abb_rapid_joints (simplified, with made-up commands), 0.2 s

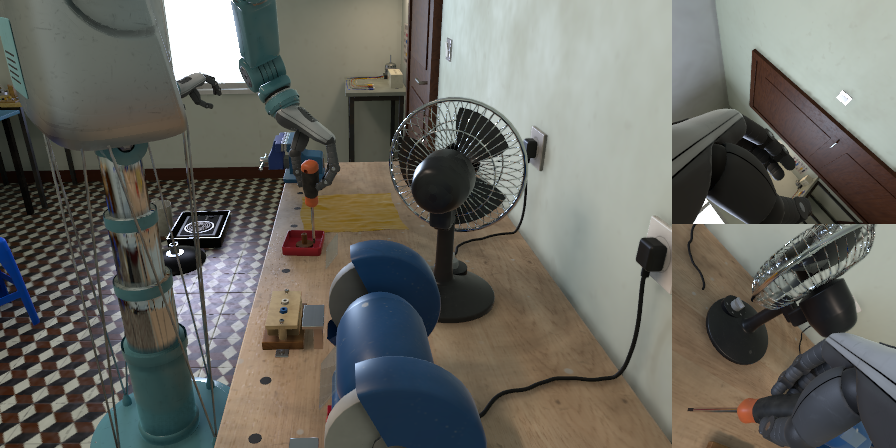R joints -20 102 -36 132 23 -71 123, 206 -501 238, -21 -11 -97, 60 -80 -4, 22, tips 15 28 124, 21 65 125, 4 67 125. L joints 32 57 -98 118 -55 -94 114, 380 298 253, 71 25 -65, -64 -13 -75, 31, tips 15 -24 124, 21 -70 126, 4 -70 125. Torso joints 595. Base. Camera -322 -1303 577, 54 74 -41, 80 -59 -2
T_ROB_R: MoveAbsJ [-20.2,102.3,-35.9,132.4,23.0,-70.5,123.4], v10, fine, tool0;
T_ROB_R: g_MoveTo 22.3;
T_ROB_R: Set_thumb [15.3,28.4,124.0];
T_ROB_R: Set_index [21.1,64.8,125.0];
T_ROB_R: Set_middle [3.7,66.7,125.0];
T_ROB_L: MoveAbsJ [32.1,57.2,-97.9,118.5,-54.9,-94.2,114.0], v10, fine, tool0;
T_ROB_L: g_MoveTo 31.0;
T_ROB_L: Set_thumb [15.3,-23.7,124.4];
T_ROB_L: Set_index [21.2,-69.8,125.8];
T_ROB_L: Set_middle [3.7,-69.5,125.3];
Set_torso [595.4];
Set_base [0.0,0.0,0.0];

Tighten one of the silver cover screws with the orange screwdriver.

T_ROB_R: MoveAbsJ [-21.7,105.0,-41.4,135.4,21.1,-76.3,128.0], v300, fine, tool0;
T_ROB_R: g_MoveTo 7.4;
T_ROB_R: Set_thumb [17.0,47.3,118.1];
T_ROB_R: Set_index [20.5,53.1,121.4];
T_ROB_R: Set_middle [4.0,60.1,123.0];
T_ROB_L: g_MoveTo 30.9;
T_ROB_L: Set_thumb [15.3,-23.8,124.4];
T_ROB_L: Set_index [21.0,-70.3,125.8];
T_ROB_L: Set_middle [3.8,-69.6,125.2];
Set_base [-0.1,-0.2,0.0];
